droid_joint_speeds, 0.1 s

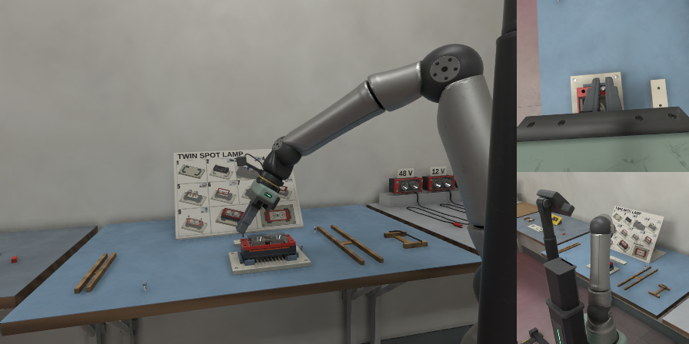R joints -27 12 15 107 32 43 111, 376 414 89, -1 55 -84, 100 2 0, 7. Torso joints 280. Base. Camera -338 483 318, 98 -16 -13, -16 -99 -3

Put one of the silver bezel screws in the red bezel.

[0.02, 0.03, 0.01, 0.00, 0.02, -0.01, -0.08, 1.00, -0.001, 0.000, 0.000, 0.00]
